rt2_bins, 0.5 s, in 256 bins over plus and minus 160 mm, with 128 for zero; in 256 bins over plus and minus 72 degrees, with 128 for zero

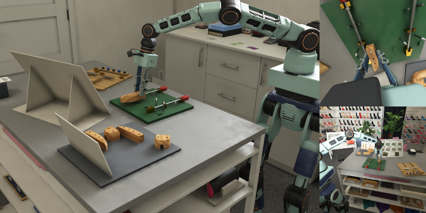R 536 -509 68, 21 -5 -98, 6 100 -4, 30. Base. Camera 1490 632 638, -63 -66 -40, -73 69 1

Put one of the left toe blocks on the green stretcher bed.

0 128 128 118 128 128 128 216 128 128 128
